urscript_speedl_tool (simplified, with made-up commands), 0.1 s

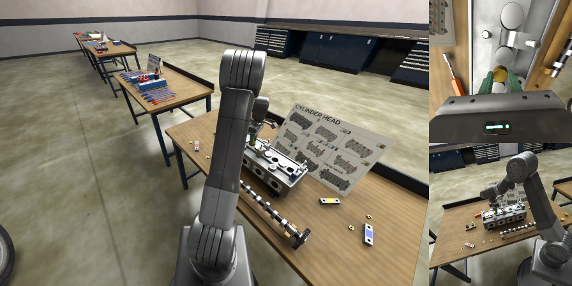R 213 554 651, -1 100 0, -59 0 -81, 32. Base. Camera 703, 0 66 75, 100 0 0

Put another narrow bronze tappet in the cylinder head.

speedl(in_tool([-0.007, 0.005, 0.019, 0.00, 0.00, 0.00]), a=5)
rq_move(204)
set_base([0.000, 0.000, 0.00])
